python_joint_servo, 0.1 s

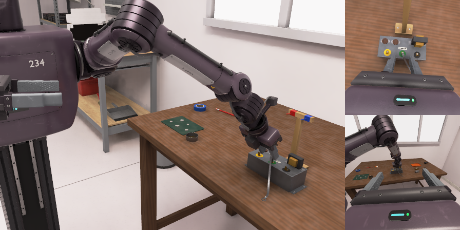R joints 28 26 5 144 -74 1 -99, 367 -5 377, 29 95 -7, 95 -29 10, 110. L joints 116 -9 128 99 17 15 77, 465 579 100, 4 57 -82, 100 -7 0, 38. Torso joints 683. Camera 916 -171 555, -72 58 -38, 63 78 2
right.servo_j([0.483, 0.449, 0.081, 2.520, -1.289, 0.014, -1.736])
right.gripper.move(0.110)
left.servo_j([2.024, -0.165, 2.238, 1.733, 0.289, 0.266, 1.336])
left.gripper.move(0.038)
torso.move(0.683)

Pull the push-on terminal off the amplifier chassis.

right.servo_j([0.482, 0.449, 0.082, 2.521, -1.289, 0.015, -1.736])
left.servo_j([1.971, -0.114, 2.242, 1.683, 0.281, 0.239, 1.341])
